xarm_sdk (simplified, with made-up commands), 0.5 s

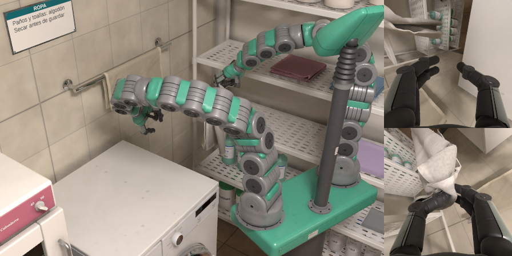R 536 49 1152, 61 15 -78, 19 93 33, 1, tips 0 -4 142, 12 15 147, -12 14 148. L 500 401 1092, 24 -63 -74, -26 69 -67, 33, tips 0 26 145, 12 -24 146, -12 -25 147. Camera -899 1138 2051, 71 -46 -53, -55 -84 0
right.set_servo_cartesian([536.4, 49.2, 1152.5, 157.3, 32.5, 155.8])
right.set_gripper_position(5)
right.move_thumb(0.0, -3.6, 142.0)
right.move_index(11.5, 14.5, 147.5)
right.move_middle(-11.5, 13.9, 147.6)
left.set_servo_cartesian([500.0, 401.3, 1091.6, -137.9, 0.1, -159.1])
left.set_gripper_position(223)
left.move_thumb(0.0, 25.8, 145.3)
left.move_index(11.5, -24.2, 146.3)
left.move_middle(-11.5, -24.6, 146.5)

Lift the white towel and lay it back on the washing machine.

right.set_servo_cartesian([536.3, 49.2, 1152.6, 157.3, 32.5, 156.0])
right.set_gripper_position(0)
right.move_thumb(0.0, 11.9, 132.6)
right.move_index(11.5, -5.9, 137.5)
right.move_middle(-11.5, -7.1, 137.5)
left.set_servo_cartesian([500.0, 401.1, 1091.7, -137.9, 0.1, -159.1])
left.set_gripper_position(224)
left.move_thumb(0.0, 25.9, 145.3)
left.move_index(11.5, -24.2, 146.2)
left.move_middle(-11.5, -24.7, 146.4)
